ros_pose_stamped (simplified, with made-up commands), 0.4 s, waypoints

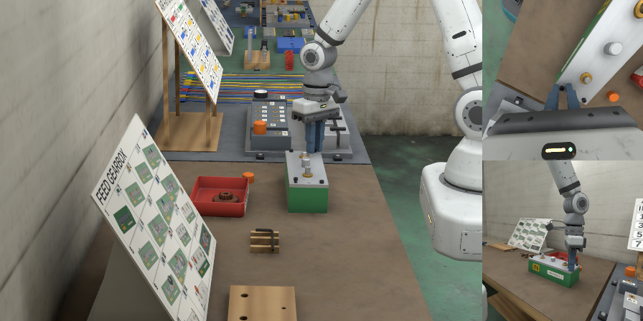R 414 -176 80, 0 0 -100, 73 68 0, 14. Base. Camera 408 1660 672, 9 -94 -33, -99 -10 1
pose: {position: {x: 0.4140, y: -0.1756, z: 0.0799}, orientation: {x: 0.400, y: 0.916, z: 0.000, w: 0.000}}
gripper: {position: 0.0143}
base: {forward: 0.0000, left: 0.0000, turn_left: 0.000}

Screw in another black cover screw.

pose: {position: {x: 0.4131, y: -0.1758, z: 0.0803}, orientation: {x: 0.708, y: 0.706, z: 0.000, w: 0.000}}
gripper: {position: 0.0000}
base: {forward: 0.0002, left: 0.0000, turn_left: 0.000}
